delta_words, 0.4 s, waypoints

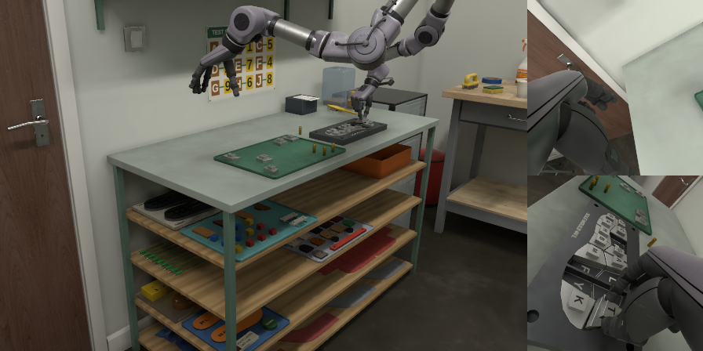R 438 489 2062, 0 100 -5, -80 -3 -60, 8, tips 14 31 124, 22 63 126, 5 44 66, -12 41 59, -27 39 53. L -128 256 1381, 0 100 0, 89 0 -45, 96, tips 15 12 123, 26 -105 124, 5 -106 125, -16 -106 122, -40 -102 103. Base. Camera 1389, 0 35 94, 100 -1 0

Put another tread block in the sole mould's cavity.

R right 1 down 4 away 1 tipaway 1 tipleft 1 close 8t501507498i500494498m500500500r500500500l500500500 L right 0t500500500 B500500500
